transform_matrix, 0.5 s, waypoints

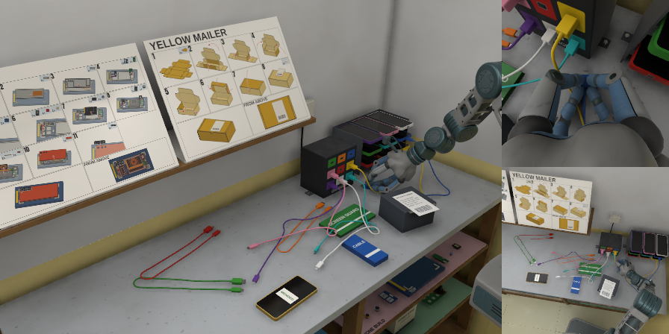R 708 -13 24, 54 44 -72, 5 -87 -49, 15, tips 0 -17 158, 17 0 157, 0 17 157, -17 0 157. Base. Camera -368 1014 854, 78 -41 -47, -47 -88 -1
matrix: 0.841 0.053 0.538 0.708 -0.227 -0.869 0.440 -0.013 0.490 -0.492 -0.719 0.024; gripper: 0.015; thumb: 0.000 -0.017 0.158; index: 0.017 0.000 0.157; middle: 0.000 0.017 0.157; ring: -0.017 0.000 0.157
base: 0.000 0.000 0.000

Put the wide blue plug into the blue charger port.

matrix: 0.844 0.051 0.534 0.708 -0.226 -0.869 0.440 -0.012 0.486 -0.492 -0.722 0.021; gripper: 0.005; thumb: 0.000 -0.031 0.158; index: 0.031 0.000 0.158; middle: 0.000 0.003 0.153; ring: -0.003 0.000 0.152
